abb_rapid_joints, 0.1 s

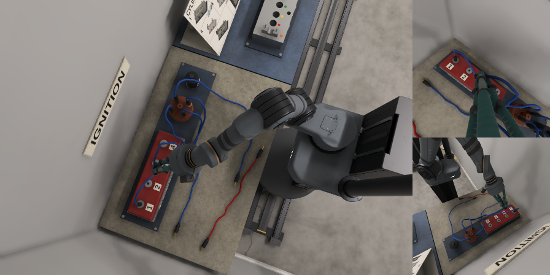R joints 6 -55 23 118 89 -17 -119, 603 314 1097, 60 31 -73, 80 -22 56, 13. Torso joints 844. Base. Camera 385 347 2286, 7 -16 -98, -95 -32 -2
MoveAbsJ [6.4,-55.4,22.8,118.1,88.6,-17.0,-119.2], vmax, fine, tool0;
g_MoveTo 12.7;
Set_torso [844.0];
Set_base [0.0,0.0,0.0];

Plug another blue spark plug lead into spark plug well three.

MoveAbsJ [0.5,-48.4,26.3,118.1,89.3,-23.7,-128.0], vmax, fine, tool0;
g_MoveTo 0.5;
Set_base [0.0,-0.1,0.0];
